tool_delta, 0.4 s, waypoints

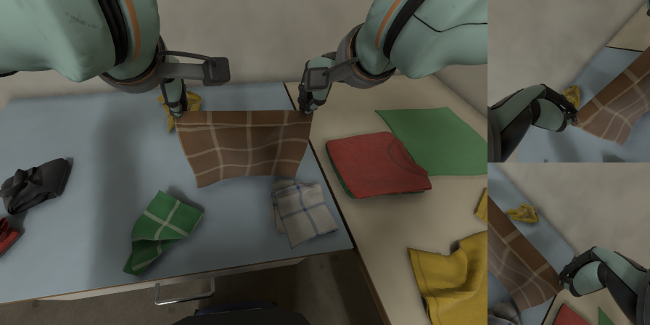R 117 225 275, 0 100 3, -14 -3 99, 0, tips 15 36 102, 19 48 105, 4 44 104. L -96 213 245, 0 100 3, 14 3 -99, 0, tips 12 -40 102, 19 -46 105, 3 -44 104. Base. Head -5 38. Camera 567, 2 82 58, 100 -2 0

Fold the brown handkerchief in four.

R499500500500500500500t502525486i497478489m499493496 L500500501500500500500t505476486i496521489m501508496 B500500499
